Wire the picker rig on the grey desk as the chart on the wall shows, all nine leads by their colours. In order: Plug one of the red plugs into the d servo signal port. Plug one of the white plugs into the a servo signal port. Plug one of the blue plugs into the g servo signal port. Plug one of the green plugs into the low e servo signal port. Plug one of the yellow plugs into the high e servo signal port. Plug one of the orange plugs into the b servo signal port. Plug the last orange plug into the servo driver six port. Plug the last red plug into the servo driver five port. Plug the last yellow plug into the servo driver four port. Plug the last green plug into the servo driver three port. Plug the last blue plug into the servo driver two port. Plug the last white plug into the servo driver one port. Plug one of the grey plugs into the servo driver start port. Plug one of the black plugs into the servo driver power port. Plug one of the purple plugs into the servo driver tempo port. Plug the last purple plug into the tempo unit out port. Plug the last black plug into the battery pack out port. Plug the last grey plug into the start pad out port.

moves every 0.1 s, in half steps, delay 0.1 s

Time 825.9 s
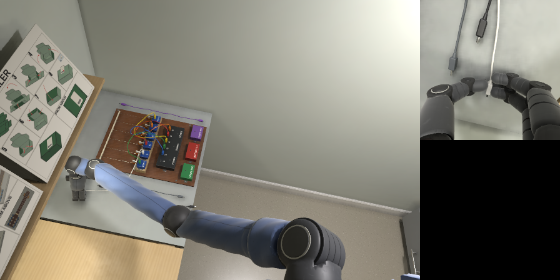C556 R390888421492600499511500401005t500484659i515511660m485513660e509807357

Rt500505498i500498499m500495498
Rt500506497i500497498m500495498
Rt500505498
Ri500497499
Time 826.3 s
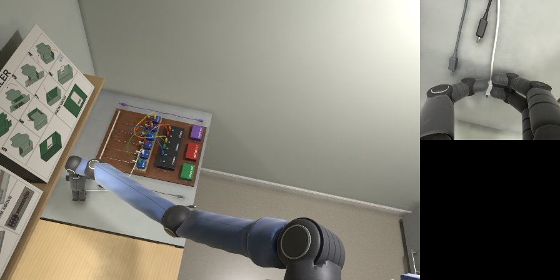C556 R390888421492600499511500401003t500486658i515511659m485511660e509807357

hold
hold
hold
R503492497
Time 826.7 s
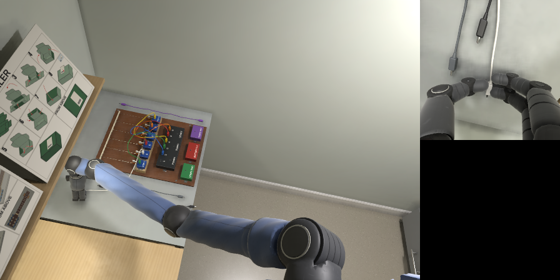C556 R390888421491600499511500401003t500486658i515511659m485511660e509807357

R503488497
R500482497t500504498
R500478497t500503498i500498499m500497499
R501474496
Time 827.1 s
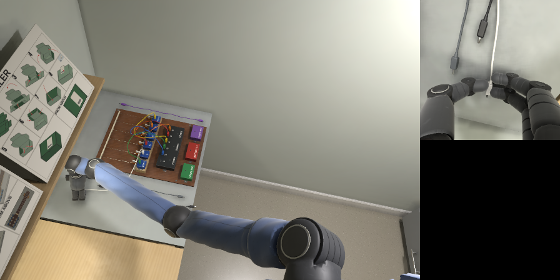C556 R390886421491600500511500401003t500486658i515511660m485511660e509807357

R503474497
R503482497
hold
hold
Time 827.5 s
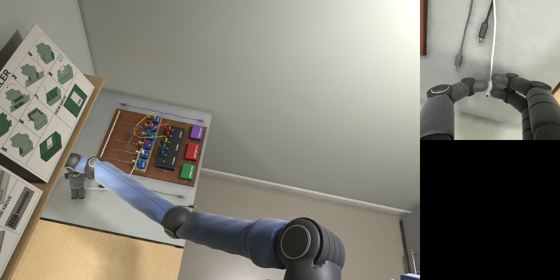C556 R390883421491600500511501401003t500486658i515511660m485511660e509808356

R501496499
hold
hold
hold
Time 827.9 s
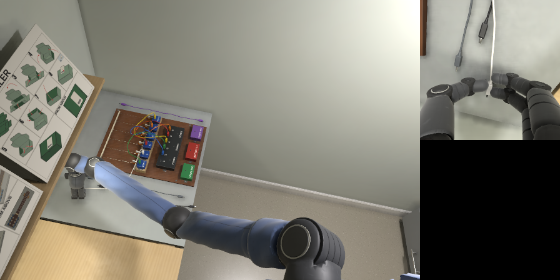C556 R390883421491600499511500401003t500486658i515511660m485511660e509808356

hold
R507472504500506508500t500504498m500496498
R513448512502514518500i500497499
R524430522502524527500t500505498
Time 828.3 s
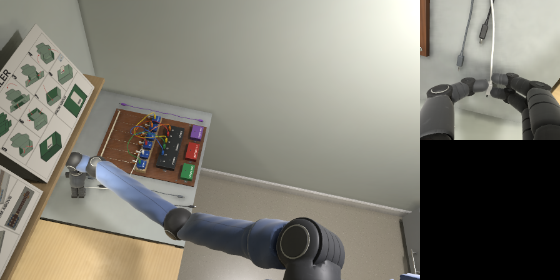C556 R391878422485599501506501400003t500486658i515511660m485511660e512812353

R529424527503534530500t500505497i500496498m500495497
R537426531501542531500t500506497
R540430534498548531500
R541436535495550528500i500496498
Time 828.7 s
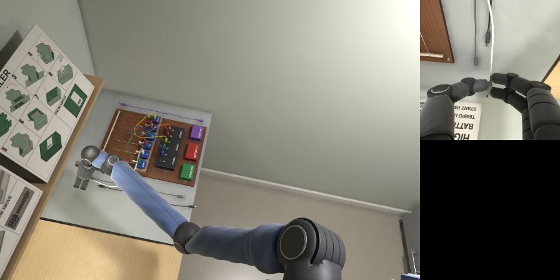C556 R398863429465593508477500403002t500486658i515511660m485511660e521822343

R541442535495550526500
R542448534494552524500
R544452532492554523500e529522475
R545456534494554521500e528518482
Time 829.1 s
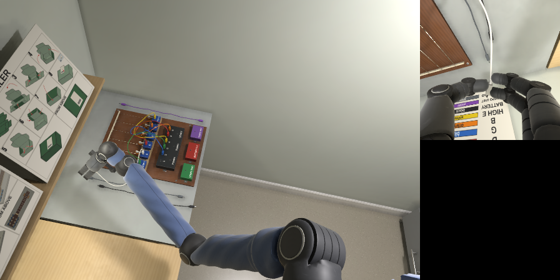C556 R407852437453586519444487418002t500486658i515511660m485511660e527827335

R545458534492554520500e531516490
R547462532492554520500e534516499
R545464534492554520500e537516504
R545470531492554520500e540516510
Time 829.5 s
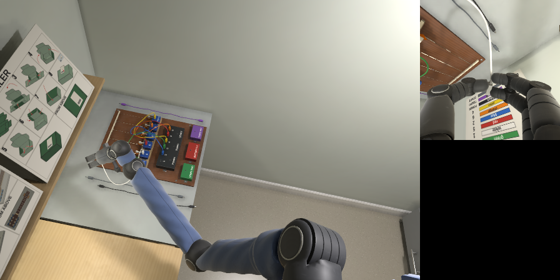C556 R416844445450581532420472446002t500486658i515511660m485511660e534831332

R545470531494554521500e543514518
R548472528495554520500e546514524
R549474526495554520500e544510529
R548478525494554521500e540508534
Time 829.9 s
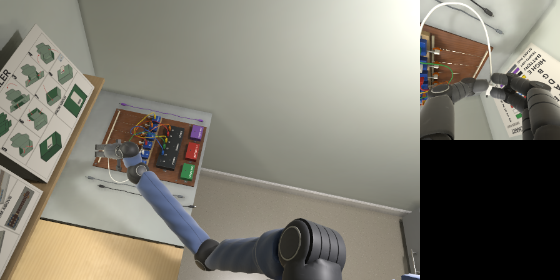C556 R426839452454575547412457482002t500486658i515511660m485511660e543834335

R546480524494554521500e535504535
R546482521494552521500
R549482518495552523500
R549484515497552524500
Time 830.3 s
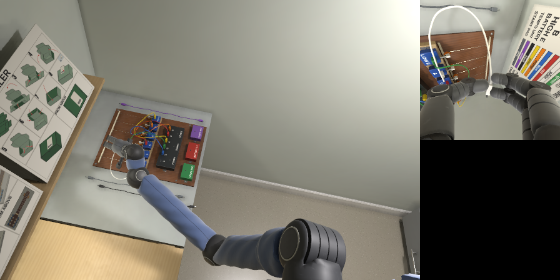C556 R436836457461571559420442517002t500486658i515511660m485511660e550835340

R547484514498552526500
R547488511500550527500e485500484
R547490508501550528500
R547492505503550530500
